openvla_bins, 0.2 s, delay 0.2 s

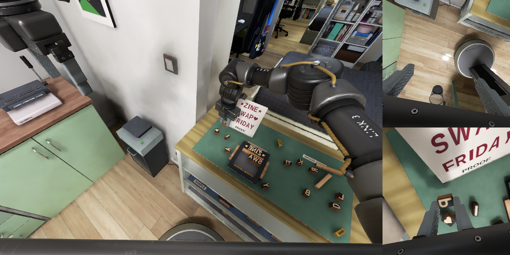R 173 -28 766, 7 58 81, 68 57 -47, 25. L -266 -103 324, 0 64 77, 85 41 -33, 110. Camera 633, 0 -64 -77

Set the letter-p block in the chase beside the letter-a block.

144 155 105 126 177 186 31 128 128 128 128 128 128 255
